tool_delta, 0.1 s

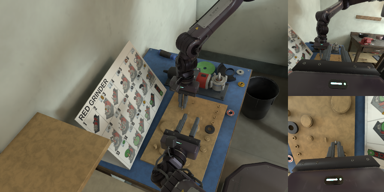R 66 864 689, -9 98 -20, -90 0 43, 8. L 71 685 481, 43 0 90, 90 0 -43, 30. Base. Camera 898, -9 75 66, 99 12 0

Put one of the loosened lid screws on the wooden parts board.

R494500507499485500498 L500500500 B500500500
